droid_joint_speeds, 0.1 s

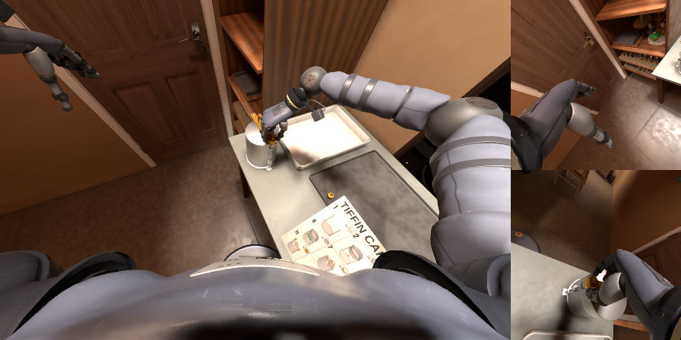R joints 82 33 -93 84 117 -60 -61, 526 -63 1010, -1 0 -100, -19 98 0, 17, tips 15 24 125, 16 67 125, 7 45 69, -10 42 62, -22 40 56. L joints 62 78 -30 113 78 -91 28, 480 401 1242, 0 0 -100, -100 0 0, 96, tips 15 12 123, 21 -106 124, 4 -106 125, -13 -107 122, -28 -104 102. Torso joints 790. Base. Camera 117 0 1485, 51 0 -86, 0 -100 0

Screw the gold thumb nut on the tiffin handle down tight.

[0.00, 0.01, 0.00, 0.01, 0.00, 0.00, 0.00, 0.87, -0.054, 0.030, 0.000, 0.046, -0.027, 0.001, 0.000, 0.000, 0.000, 0.000, 0.000, 0.000, 0.000, 0.000, 0.000, 0.00, 0.00, 0.00, 0.01, 0.00, 0.00, 0.01, 0.00, 0.000, 0.000, 0.000, 0.000, 0.000, 0.000, 0.000, 0.000, 0.000, 0.000, 0.000, 0.000, 0.000, 0.000, 0.000, 0.000, 0.000, 0.000, 0.00]
